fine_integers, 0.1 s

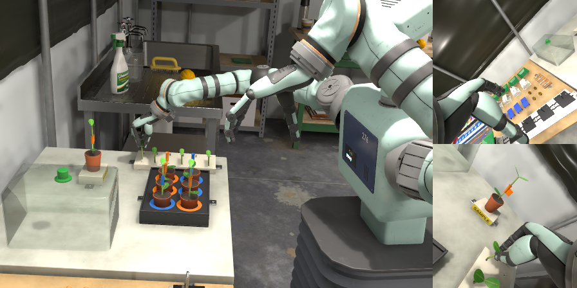R 597 -455 81, 0 0 -100, 98 -17 0, 0, tips 13 31 105, 14 44 106, 6 37 60. L 410 302 434, 0 0 -100, -100 0 0, 81, tips 13 10 103, 18 -89 104, 3 -90 105. Base. Camera 584 955 704, -14 -91 -40, -99 13 7
59672,-45483,8062,24053,20193,-9,0,1263,3125,10489,1372,4442,10582,564,3699,5999,40979,30237,43354,22180,-22195,-39,8060,1272,1037,10330,1782,-8906,10425,347,-8955,10524,0,0,0

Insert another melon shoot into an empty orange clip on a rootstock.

58743,-42703,10687,24059,20201,-15,21,1255,3440,10392,1388,4070,10516,562,3698,5986,40949,30271,43357,22179,-22193,-24,8060,1272,1037,10330,1782,-8906,10425,347,-8955,10524,2,15,1
